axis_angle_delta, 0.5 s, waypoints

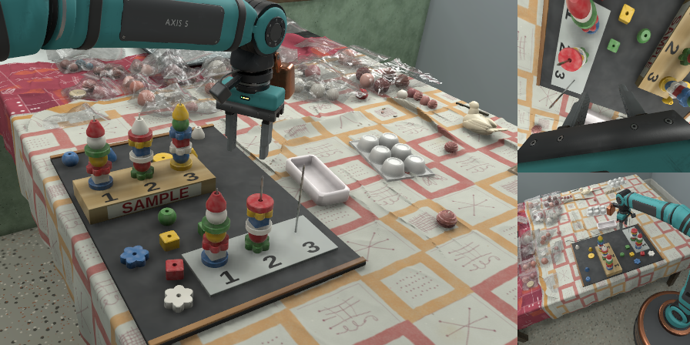R 624 306 177, 0 -1 -100, -74 67 -1, 54. Camera 337 -487 636, 31 80 -52, 94 -33 7

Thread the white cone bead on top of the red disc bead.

position: -0.2 18.8 -5.2; rotation: 1.00 -0.02 0.04 0.5; gripper: 5.1
